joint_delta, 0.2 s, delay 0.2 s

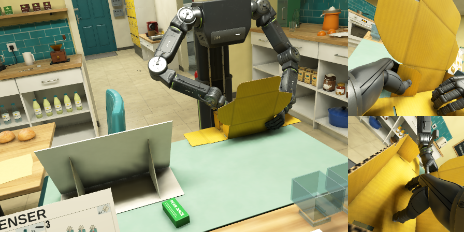R joints 33 45 -75 96 68 -32 -42, 398 -113 14, 11 0 -99, 17 98 2, 69, tips 12 -2 104, 17 79 105, 4 80 105, -11 80 102, -23 78 91. L joints 20 27 -61 70 -9 17 111, 469 6 43, -3 -92 -39, -99 6 -9, 1, tips 15 -37 101, 18 -52 104, 5 -48 104, -10 -45 101, -24 -50 92. Torso joints 803. Base. Camera 1531 -678 636, -90 21 -39, 28 95 -11

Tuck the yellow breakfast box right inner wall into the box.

R498493496483503504490499t501501500i501502500m500500500r500500500l499503499 L441469586488476559385499t495476486i499523487m499511494r500500500l500500500 T499
